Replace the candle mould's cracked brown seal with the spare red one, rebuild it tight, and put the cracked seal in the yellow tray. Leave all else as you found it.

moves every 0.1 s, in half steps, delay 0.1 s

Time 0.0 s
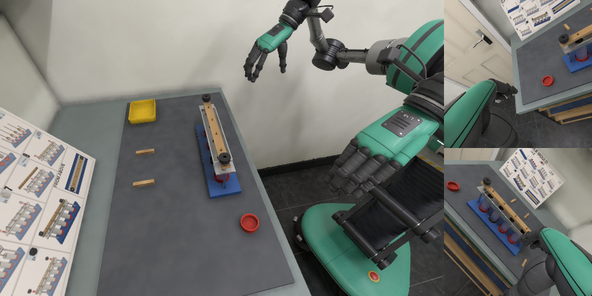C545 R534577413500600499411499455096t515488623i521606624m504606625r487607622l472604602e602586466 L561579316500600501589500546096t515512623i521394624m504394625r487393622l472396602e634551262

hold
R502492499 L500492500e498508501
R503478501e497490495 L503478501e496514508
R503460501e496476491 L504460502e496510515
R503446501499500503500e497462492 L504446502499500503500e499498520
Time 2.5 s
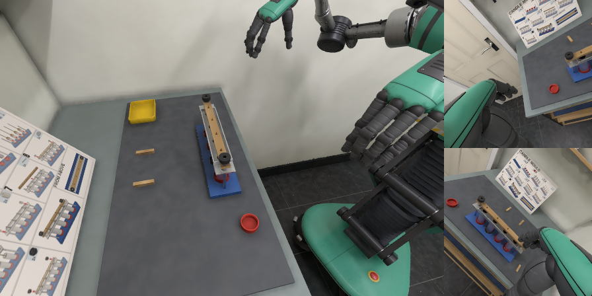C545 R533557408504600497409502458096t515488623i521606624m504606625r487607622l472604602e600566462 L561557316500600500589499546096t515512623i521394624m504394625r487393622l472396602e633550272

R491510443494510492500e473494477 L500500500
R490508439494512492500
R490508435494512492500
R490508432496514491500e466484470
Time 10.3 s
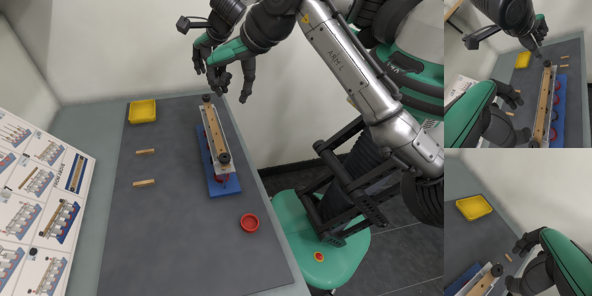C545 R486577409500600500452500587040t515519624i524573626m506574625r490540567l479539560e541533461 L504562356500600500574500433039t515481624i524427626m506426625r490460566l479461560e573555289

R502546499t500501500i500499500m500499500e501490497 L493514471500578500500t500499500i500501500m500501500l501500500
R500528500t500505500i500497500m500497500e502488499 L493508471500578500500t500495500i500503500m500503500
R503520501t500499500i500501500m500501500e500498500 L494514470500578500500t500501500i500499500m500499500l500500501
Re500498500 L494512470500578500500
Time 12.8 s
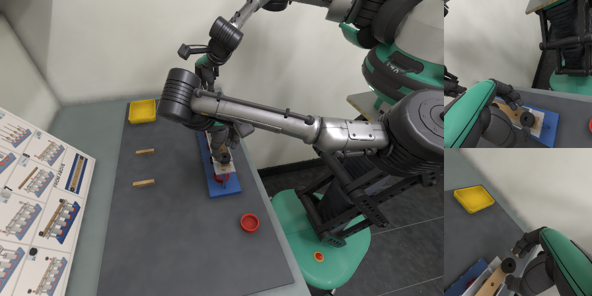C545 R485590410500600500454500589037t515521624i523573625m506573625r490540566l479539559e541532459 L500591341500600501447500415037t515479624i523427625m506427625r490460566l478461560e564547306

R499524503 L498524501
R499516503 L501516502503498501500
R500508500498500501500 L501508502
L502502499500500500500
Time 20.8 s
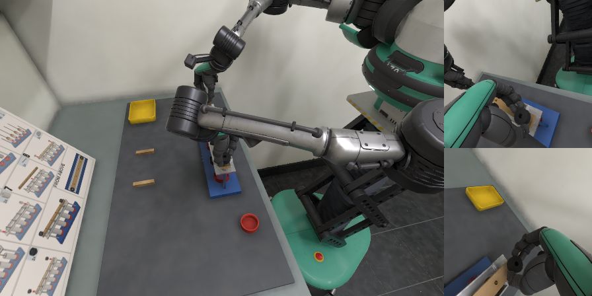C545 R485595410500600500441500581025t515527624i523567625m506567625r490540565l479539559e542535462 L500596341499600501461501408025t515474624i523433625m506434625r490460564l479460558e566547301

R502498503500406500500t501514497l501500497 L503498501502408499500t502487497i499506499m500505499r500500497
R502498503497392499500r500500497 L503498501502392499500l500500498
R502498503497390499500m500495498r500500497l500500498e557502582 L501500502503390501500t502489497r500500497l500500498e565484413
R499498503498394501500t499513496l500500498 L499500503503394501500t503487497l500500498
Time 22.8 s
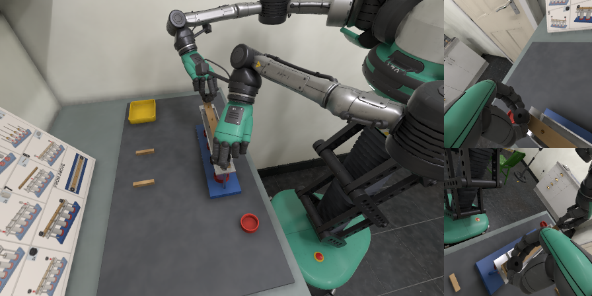C545 R485595411499600499570500428022t516528624i523566625m506566625r490543556l478541551e541543460 L500596341498600501526499597022t513472624i523434625m506435625r490458556l478458551e565540301

hold
hold
hold
hold
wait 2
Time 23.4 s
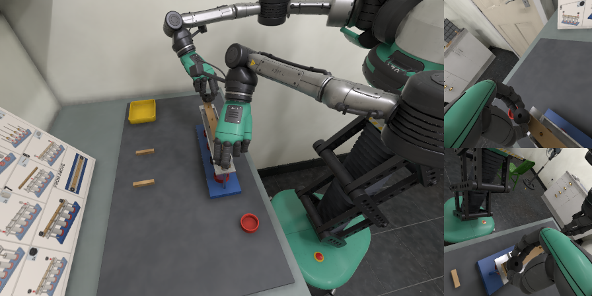C545 R485595411499600499574500433022t516528624i523566625m506566625r490543556l478541551e540542455 L500596341499600501520499598022t514472624i523434625m506435625r490457556l478458551e564538304

Rt498512496
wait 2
R498500497
Rt498511497i500494498 Lt506488497
R496500498500502500500t499506499i500497499m500497499 Lt503494499i500503499m500502499
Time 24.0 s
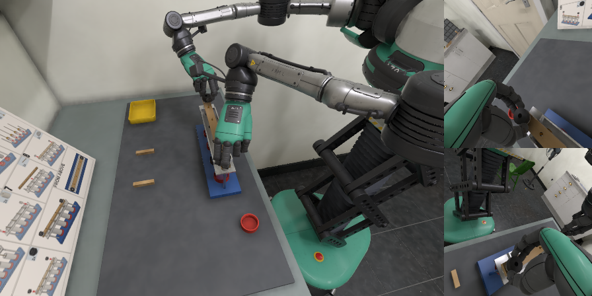C545 R485595410500600499574500433023t515528624i523566625m506566625r490543556l478541551e539542455 L500596341499600501520499598022t514472624i523434625m506435625r490457556l478458551e564538304

R497500499500504500500t500501500i500501500m500501500 L498500497499502498500t499500500i500499500m500499500
R497500499500514500500t500499500 L496500498499512498500t500501500
R499500498500526500500t500499500i499502500m500502500 L497500499499526498500t500501500i500498500m500498500
R499502498500552500500t500498500i499502500m500502500 L499500498500552500500t500502500i500498500m500498500
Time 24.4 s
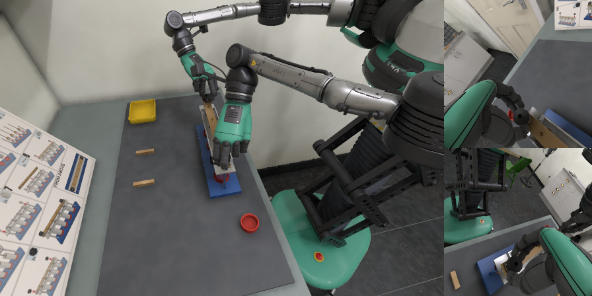C545 R485595410500600499570500429026t515526624i524567625m506567625r490543556l478541551e540543456 L500596341499600501525499597026t513475624i523433625m506434625r490457556l478458551e565538304

R500502500500582500500t500497500i499503500m500504500e540496591 L500500500500582500500t500503500i500496500m500497500
R504500502500604500500t500495500i500505500m500504500r500500503l500499503 L502498499498604501500t501505500i500496500m500495500r500501502l500501501
R506496501500612500500m500503500r500498506 L503496501498612501500r500502506l501502505e552482412
R503496501498612501500m500502500r500499503l501497504 L502498499501610502500t501502500r500501505l501501504
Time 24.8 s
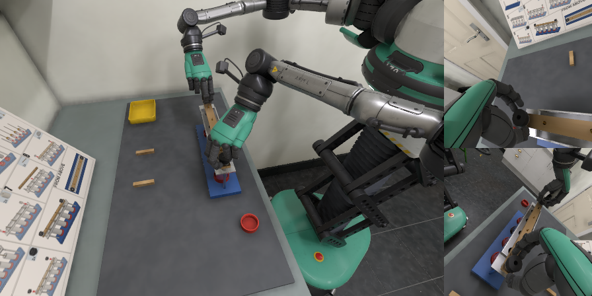C545 R484595410500600500520500402034t515522624i523572625m506572625r490543558l478541553e546542471 L500596341499600501574500567035t514479624i523428625m506429625r490458557l478459551e570536292

R502498499498610501500r500498505l501499504 L502500499501608502500t501500500r500501503l501502504
R503500501498604501500r500499504l501499504e544478552 L499500498501604502500r501502504l501501504
R502498499498596501500r500499504 L499498498499598503500l500501504
R500498500499592503500l500500502 L500498500501592502500r500500502e530496470
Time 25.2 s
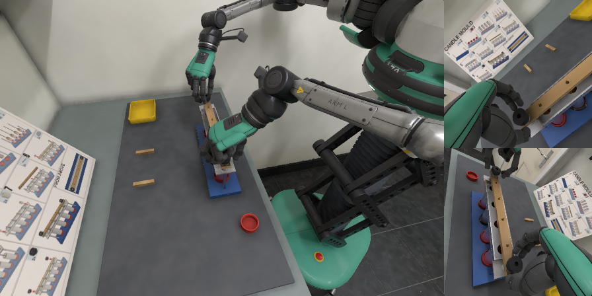C545 R485595410500600500450500414037t515521624i523573625m506573625r490541564l479539558e557539486 L500596341500600501600500501036t515479624i523428625m506428625r490460563l479461558e580536278

R500498500499590503500r500500502 L500498500500590500500r500500502
R500498500499590503500e500498500 L497498499501588502500r500499501
R500500500500590500500 L497500499501590502500r500499501
R497500499500590500500 L496498498501590502500
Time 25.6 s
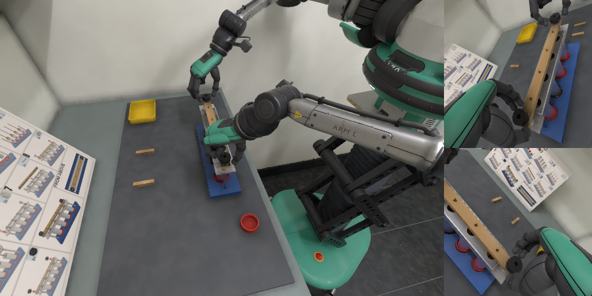C545 R485595410500600499409499459037t515521624i523573625m506573625r490541566l479539559e559536488 L500596341499600501582501443036t515479624i523428625m506428625r491460565l478461559e584536274

R497498499500592500500 L497498499500592500500
R500500500503598501500 L500500500500598500500
R500500500503606501500e445496429 L501500502500606500500
R500502500502612499500e443492415 L500498500500610500500
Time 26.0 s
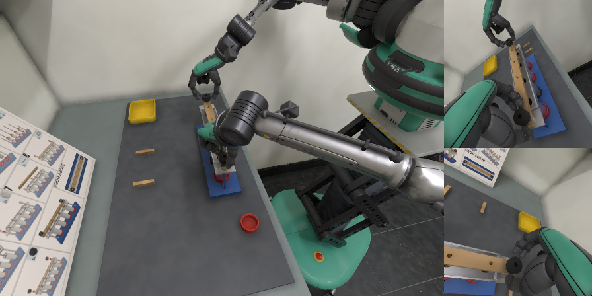C545 R485595410499600498402500522037t515521624i523573625m506573625r490541566l479539559e553536481 L500595341499600501530501405036t515479624i523428625m506428625r490460566l478461559e580544278

R500502500502610499500e447488406 L500500500500608500500
R501496497503594498500 L499494503500592500500
R502500499503572498500 L502498503500572500500
R503500501503540498500 L503498501497542499500
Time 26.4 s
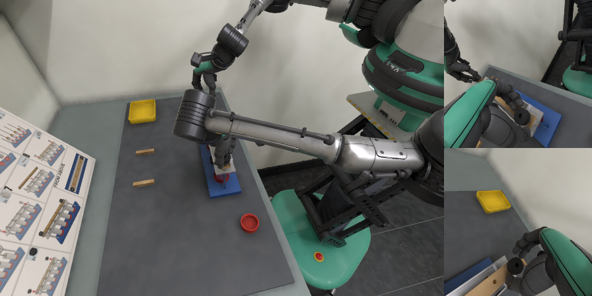C545 R485595410499600499439501579037t515521624i523573625m506573625r490541566l479539559e543535465 L500595341499600502464502407036t515479624i523428625m506428625r490460566l478461559e568546295

R503500501502516499500
L502498499497502499500
L500498500
hold
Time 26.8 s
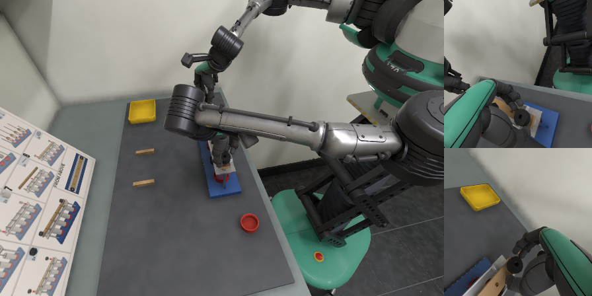C545 R485595410500600499449500586037t515521624i523573625m506573625r490541566l479539559e541536461 L500595341500600502452501412036t515479624i523428625m506428625r490460566l478461559e565545303

hold
hold
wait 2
R503498501
hold
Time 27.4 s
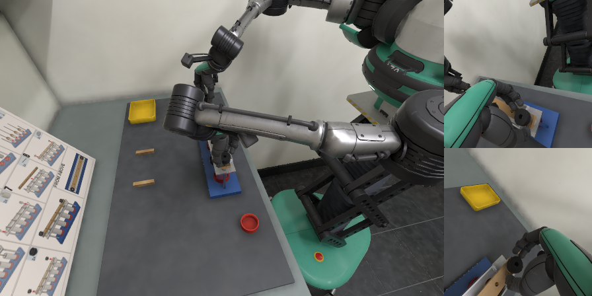C545 R485595410500600499449500586037t515521624i523573625m506573625r490541566l479539559e541536461 L500595341500600501452501412036t515479624i523428625m506428625r490460566l478461559e565545303

R501498502
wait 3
Rt500505500i500494500m500495500 Lt500494500i500504500m500504500
R500498500500498500500t500511500i500489500m500489500 L502500499500498500500t500489500i500510500m500510500
R500498500500496500500t500503500i500499500m500499500 Lt500492500i500508501m500507501
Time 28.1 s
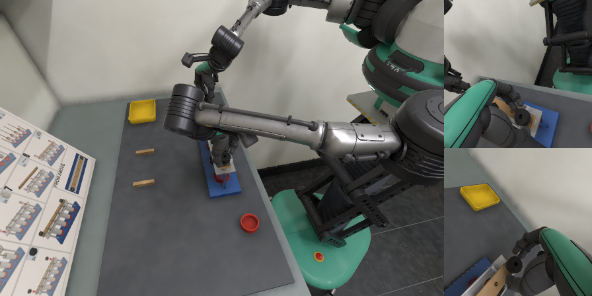C545 R485595410500600499449500586035t515522624i523572625m506572625r490541566l479539559e541536461 L500595341500600501452501412034t515478624i523429625m506429625r490460566l478461559e565545303

R501498502500494500500t500507499i500497499m500497499r500500498l500500499 L500500500500494500500t500497499i500498500m500499500
R501500502500482500500t501512497i499496499m500495498r500500497l501500497 L501500502500480500500t501492498i500499499m500499499r500500498l501499498
R501500502500464500500t501514496i499494498m500494498r500500497 L500500500500462500500t502487496i499502498m500502498r500500497l501499497
R501498502500432500500t500514496i499494498m500494498r500500497l501501497e524490554 L500500500500434500500t502488497e540506420
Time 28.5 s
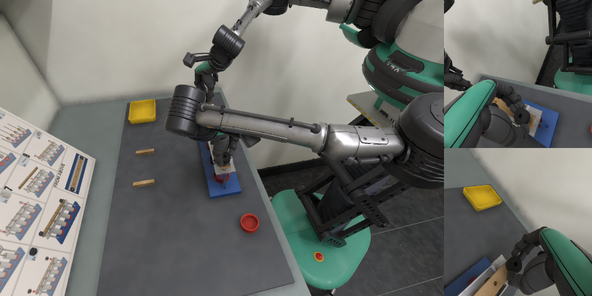C545 R485595410500600499444500583024t516527624i523566625m506567625r490541564l479539558e542536462 L500595341500600501458501409026t514474624i524432625m506433625r490459565l478461559e566546300

R501498502500406500500r500500497 L501500502500408500500t502487497i499506499m500506499r500500497l501500498
R502498503500392500500t500512497i500495499r500500497l500500498 L504498502503392501500r500500497l500500498e568494397
R501498504498390501500t500514496i500494499m499494498r500500497l500500498 L502500503503390501500m500504499l500500498
R499498503497396499500l500500498 L501500502503396501500t503487497r500500497l500500498e553468436
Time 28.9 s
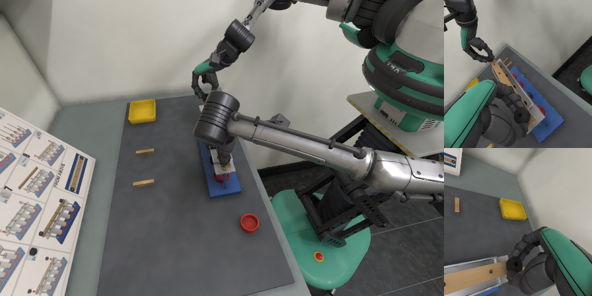C545 R485595410500600500408500539023t516528624i523566625m507566625r490541561l479540555e549535475 L500595340500600500513500401022t513472624i523434625m506435625r491460561l479460555e576546283

R499500503497402499500r500501497l500501498 L499500503503402501500l500499498
R499500503498408501500l500501498e537504540 L499500503503406501500r499499497l500499498
R499500503498410501500 L501500504502410499500
R499500503497410499500r499501499l500501499 L499500503500412500500e503480498
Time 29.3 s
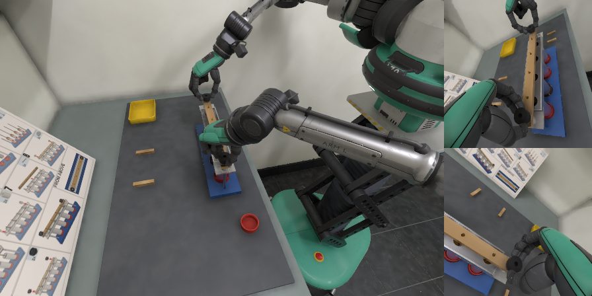C545 R485594410500600500404500472023t516529624i524566625m506566625r490541557l479541552e558536487 L500595340500600501573501432022t513472624i523434625m506435624r490459558l479460553e584539274

R498500501499410498500 L499500503500410500500t504487497r500499499l500499499
R498500501497410499500 L499500503500410500500
R500500500497408499500 L499500503500408500500e467488534
R498502501499404498500 L498500504500402500500t505487497r500499499
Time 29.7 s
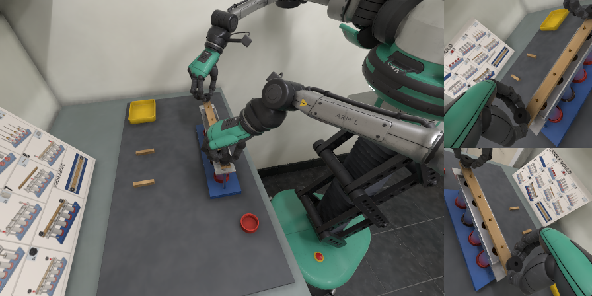C545 R485594411500600500438500422023t516529624i524566625m506567625r490542557l478541551e559538488 L500595340500600502599500486022t513472624i523434625m506435624r490458557l478459552e583536275

R497502499499398498500 L497500502500398500500
R499500498499392498500 L497500502499392498500e445496573
R499500498499390498500t499513497r500501499 L496500501499390498500
R497502499499388498500e437504395 L496500501499388498500
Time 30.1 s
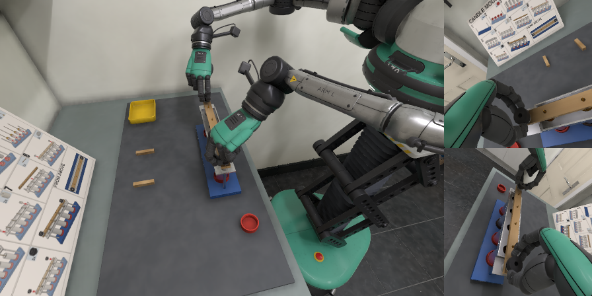C545 R485594411499600500501500400023t516529624i524566625m506567625r490542557l478542551e551542479 L501595340499600503586499552022t513472624i523434625m506435624r490457556l478458551e574535285

R499500498499396498500 L497500499499396498500
R499500498502414499500 L497500499498414497500
R499500498502442499500 L497500499498440497500
R499500498502470499500 L497500499497470499500e488500532
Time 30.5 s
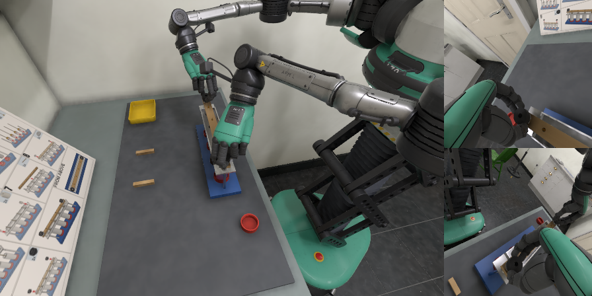C545 R485595411499600498565499424023t515528624i524566625m506567625r490543556l478542551e541542460 L500595341499600502533498594023t513472624i523434625m506435624r490457556l478458551e566538301

hold
hold
hold
hold
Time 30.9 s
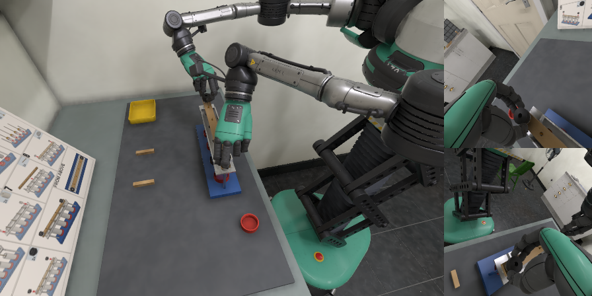C545 R485595411500600499574499433023t515528624i524566625m506566625r490543556l478542551e539542455 L501595341499600501520499598023t513472624i523434625m506435624r490457556l478458551e564538304

R499500498502502499500t500510497m500495498 Lt504489497i500504499
R499500498500506500500t500504499i500498499m500498499 L498500497500506500500t502496499i500502499m500501499
R500500500500518500500t500499500i500501500m500501500 L498500497500518500500t500501500i500499500m500499500
R500500500500536500500t500499500 L496500498500534500500t500501500
R500502500500566500500t500499500i500502500m500502500e528496575 L497500499500564500500t500501500i500498500m500498500
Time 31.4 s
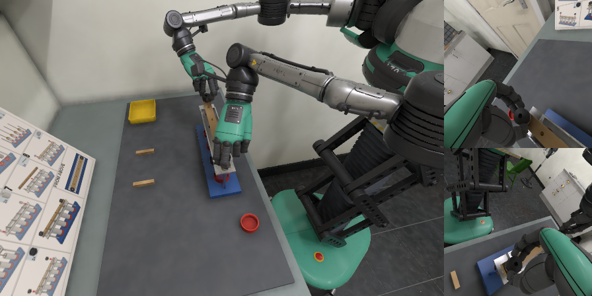C545 R485595410500600499571500429025t515527624i524566625m506567625r490543556l478542551e540543457 L500595341499600501525499597024t513474624i523433625m506434624r490457556l478458551e565538303

R500502500500592500500t500498500i500503500m500503500 L499500498498592501500t500502500i500497500m500497500
R503498501500608500500t500494500i500505500m500505500r500500501l500500501 L502498499498608501500t500505500i500495500m500495500r500500501l500500501e548482413
R504496499498612501500t500495500i500505500r500498504l500500503 L503498501498612501500t501505500m500496501r500500503
R503496501498610501500i500503500r500499503l500499503 L502498499498610501500m500497501r500501503l501502505
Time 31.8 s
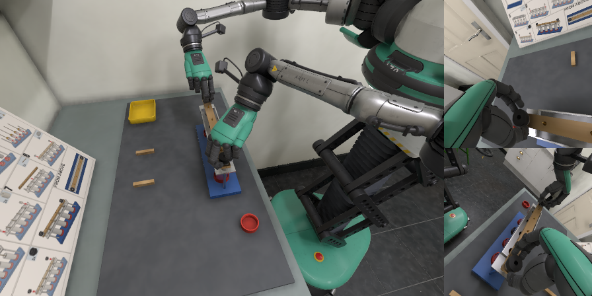C545 R484595411500600501522500403031t515524624i524570625m506571625r490543556l478542551e547542473 L500596341499600501572500569032t513477624i523430625m506431624r490457556l478458551e571536291

R503498501498608501500r500498506l501498505e553476565 L500498500501608502500t502501500r500502507l500501504e556504429
R500498500498602501500m501500500r500499505l501499503 L499498498501602502500l500501502
R502498499499594503500r500500504l500500503 L499498498501594502500t501499500r500500504l501502503
R500498500501590502500r500500502l500500502 L500498500501590502500r500500502l501501503e529500471
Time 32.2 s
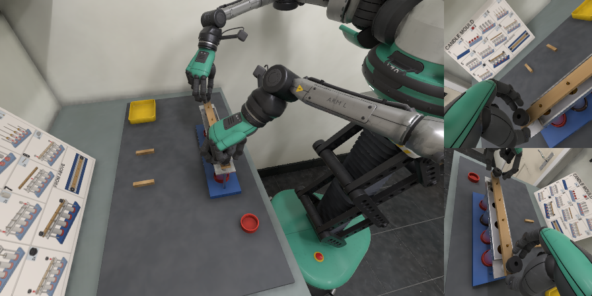C545 R485594411500600500451500413037t515521624i524573625m506573625r490540563l478540556e558538487 L500596341500600501600500503037t515480624i523428625m506428625r490460563l478460556e581536277

R500498500500590500500r500500502 L498498501501590502500r500500502
R500500500500590500500 L497498499501590502500
R500500500501590502500l501500501e483502482 L496498498501590502500l500500501
R499500498501590502500 L497498499501590502500e484538516
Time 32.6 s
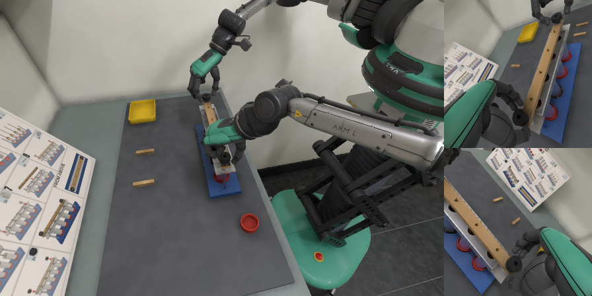C545 R485594411501600499410500457037t515521624i524573625m507573625r490540565l478540558e559536488 L500595341500600501583500444036t515479624i523428625m506428625r490459566l479461559e584537273

R499498498501594502500l500499501e459496453 L497496499501594502500
R500506500502602499500l500499501 L503506501500600500500
R497496499503608501500 L497494499500608500500
R500502500502612499500e444494412 L501502502500612500500
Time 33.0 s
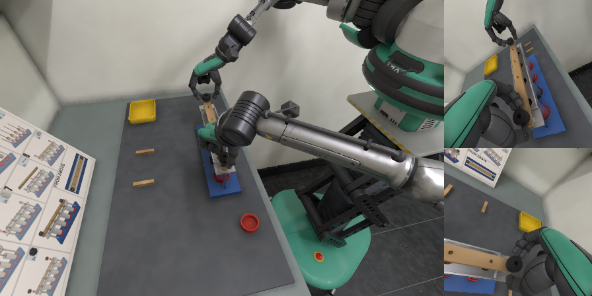C545 R485594410499600498402500520037t515521624i524573625m507573625r490540566l478539560e552536480 L500595341499600501533501406036t515479624i523428625m506428625r490459566l479461559e579544279

R502500499503604498500 L502498503500604500500
R500498500503586498500e463496424 L502498503500586500500
R502498499503560498500 L501494502499560498500
R503498501502530499500 L503496501497530499500
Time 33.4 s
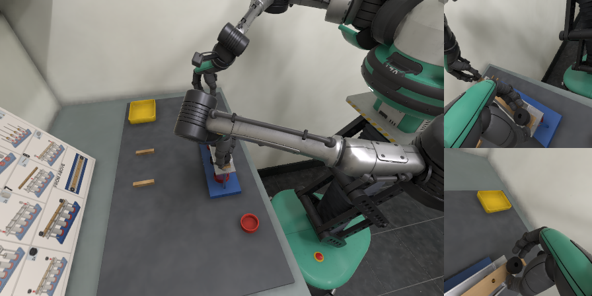C545 R485595410499600499438501578037t515521624i524573625m507573625r490540566l478539560e543536465 L500595341499600502465502407036t515479624i523428625m506428625r490459566l479461559e567547297

R506502501
hold
hold
Rt500502500i500498500m500499500 Lt500498500m500502500
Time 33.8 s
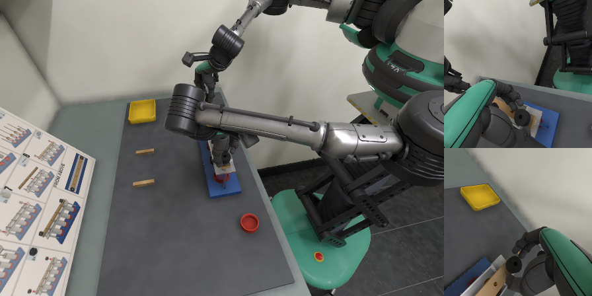C545 R485595410500600499448501586037t515521624i524573625m507573625r490540566l478539560e542536461 L500595341499600502452501412036t515479624i523428625m506428625r490459566l479461559e565545302

Rt500508500i500493500m500493500 L500500500500498500500t500492500i500506501m500508500
R500500500500498500500t500511500i500489500m500489500 L500500500500496500500t500489500i500510501m500511500
R500498500500494500500t500504500i499499500m500499500l500500499 L500500500500494500500t500496500i500510500m500505500
R500498500500480500500t501507498i499499499m499499499r500500498l501501498 L500498500500482500500t500502500
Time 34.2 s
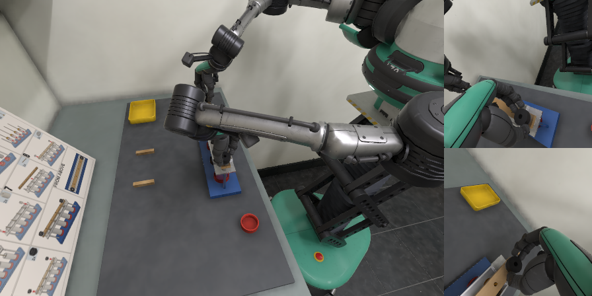C545 R485595410500600499448501585025t515527625i524567625m507567625r490540566l478539560e542536461 L500595341499600501454501411025t515474625i524433626m506435626r490459566l479461559e565545302

R501500502500462500500t502513496i499496498m499496498r500500497l501500497 L500500500500464500500t501494499i500503499m500503499
R499500503500434500500r500500497l501501497e525490555 L500500500500432500500t501487497i499504498m500505498r500500497l500499498e539504418
R499498503500408500500t500513497i499494499m500494499r500500497 L499500498502406499500t502482495i499507497m500507497l501500497
R499498503500392500500r500500497l501500498 L502500499502392499500r500500497l501499497e569494398
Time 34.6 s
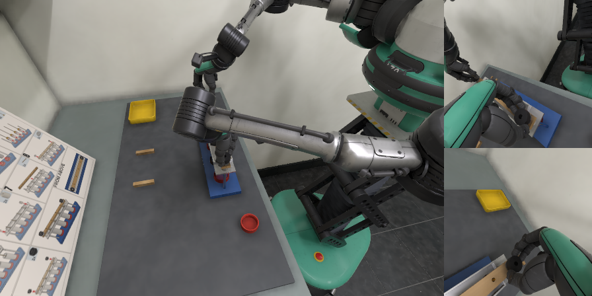C545 R485595410500600499428500570023t516528624i524566625m506566624r490540563l479539557e544535467 L500595341499600501476500403023t515474625i524435626m506436625r490459565l479461559e569546293

R499498503498390501500r500500497l500500498 L500500500502390499500t502485496r500500497l501499498
R499498503498394501500t499513496l500500498 L501500502503394501500t503486496i498508498m499508497r500500497l500500498e553468436
R499500503498402501500t498513496i500495499m500496498r500501497l500500498 L501500502503402501500r500500497l500500498
R499500503498406501500l500501498 L501500502503408501500
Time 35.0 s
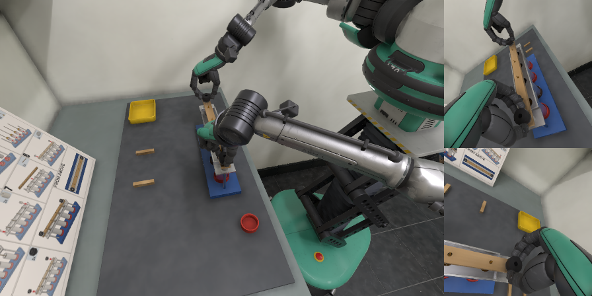C545 R485594410500600500400500504022t516528624i523566625m506566625r490540560l479540554e554535482 L500595341500600500548500412022t514473624i524435625m506436625r490459561l479460555e581543277

R499500503497408499500e530500530 L501500502502410499500t503485496m500507498r500499497l500499498
R498500501497410499500m500495498r500501498l500501499 L501500502500410500500e503478498
R498500501497412499500 L501500502500412500500
R498500501498410501500 L501500502500410500500r499499498l500499498
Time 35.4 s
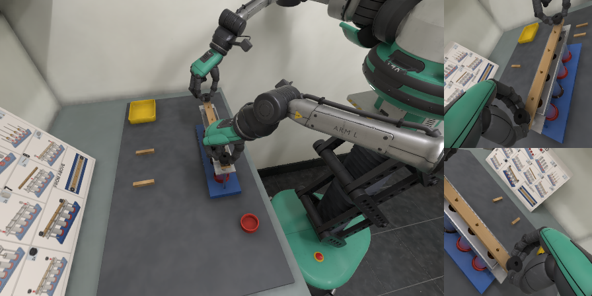C545 R485594410500600500417500444022t515529624i524566625m506566625r490541557l478541552e560536488 L500595341500600501590501457022t514473624i524435625m506436625r490459558l479459553e585536273

R498500501500406500500r499501499l500501499 L500500500500408500500e467488534
R497500499499402498500 L498500501499402498500
R499500498499398498500 L498500501499398498500
R499500498497394499500 L498500501499394498500e445496573
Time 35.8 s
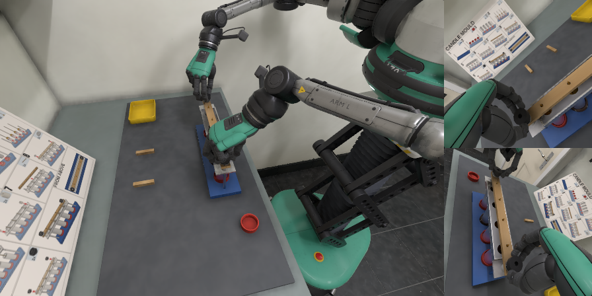C545 R485594411500600501466501406022t515529624i524566625m506566625r490542556l478542551e556539485 L500595340499600502598500519022t514473624i524435625m506436625r490458556l478458551e579535279

R499500498497390499500 L498500501499390498500
R499500498499388498500e438506397 L500500500499388498500
R499500498499396498500 L500500500499396498500
R498500497502414499500 L500500500499414498500
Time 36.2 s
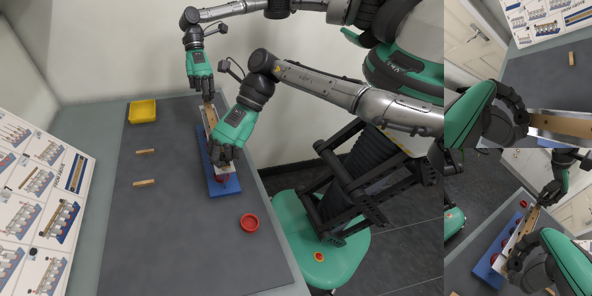C545 R485594411499600499538500407022t514529624i524566625m506566625r489542556l478542551e545542470 L500595340498600502560499580022t514473624i524435625m506436625r490458556l478458551e569536294

R501500497502440499500 L500500500501440497500t505485496r500499500e478508553
R501500497502468499500 L500500500501470497500
L498500501499490498500
hold
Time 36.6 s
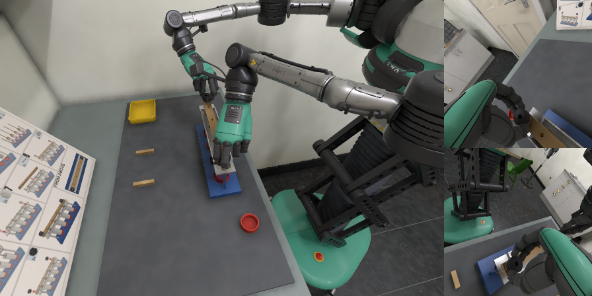C545 R485594411500600499574500432022t515529624i524566625m506566625r489542556l478542551e540543456 L500595340499600502520499598022t514473624i524435625m506436625r490457556l478458551e565538304

hold
R499500498500502500500t499510498i499496499m501496499 L500500500501502497500t503487497i499506499m500505498
R499500498500506500500t500504499i500498499m500498499 L499500498501506497500t501495499i500502499m500502499
R502500499500518500500t500499500i500501500m500501500 L498500501500518500500t500501500i500499500m500499500
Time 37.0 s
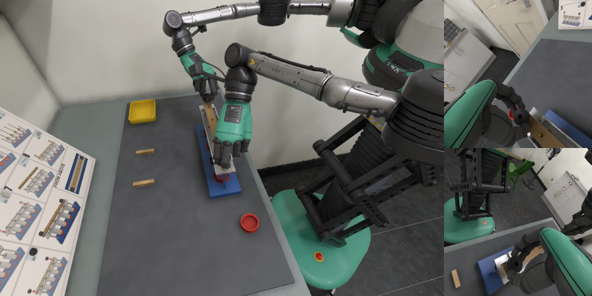C545 R485594411500600500574500433022t515529624i524566625m506566625r489542556l478542551e539543455 L500595340499600501520499598022t515473624i524435625m506436625r490457556l478458551e564538304

R502500499500534500500t500499500i500501500e513496542 L498500501500536500500t500501500
R500500500500566500500t500499500i500502500m500502500 L498500501500566500500t500501500i500498500m500498500
R500500500500592500500t500499500i500503500m500503500 L500498500500592500500t500502500i500498500m500498500
R503500501500608500500t501495500i500505500m500505500r500500501l500500501e557492606 L502498499498606501500t500505500i500495500m500494500r500500501l500500501e544486418
